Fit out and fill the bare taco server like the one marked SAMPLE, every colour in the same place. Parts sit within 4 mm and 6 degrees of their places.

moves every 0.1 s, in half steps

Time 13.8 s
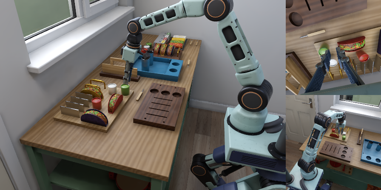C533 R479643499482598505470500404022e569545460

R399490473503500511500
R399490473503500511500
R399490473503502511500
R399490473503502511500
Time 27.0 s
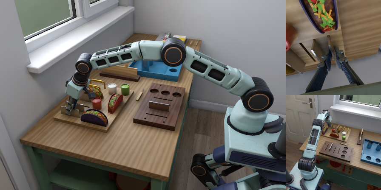C533 R417664461461591512469500405010e530583444

hold
hold
hold
R500498500
R500488500
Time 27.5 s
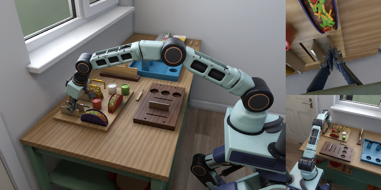C533 R417664461461592512469500405004e530583444

R500474500
R504450500
R510430503
R535420507
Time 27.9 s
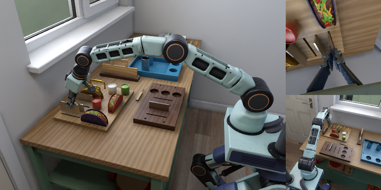C533 R418655462461591512469500405004e532578444

R561428512
R585444518
R596464520
R602478521e583420515
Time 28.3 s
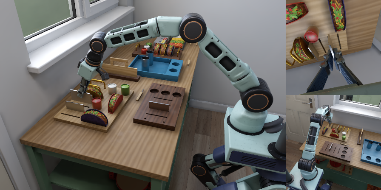C533 R435642465461591512469499405004e547558445

R604484522e581432514
R603492523499498497500e579440506
R606498523
R604500522
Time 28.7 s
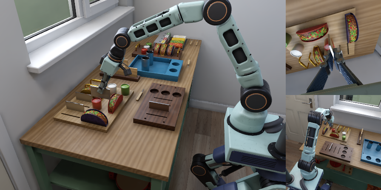C533 R457640470460591512470499405004e565544447

R604502522
R604502522
R604502522
R602500521
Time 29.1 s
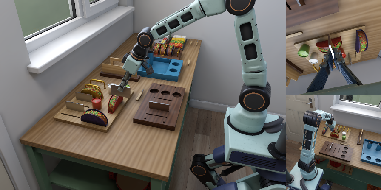C533 R480640475460591512470499405004e582535445

R601502522499498497500
R603504523
R602508521
R602512521
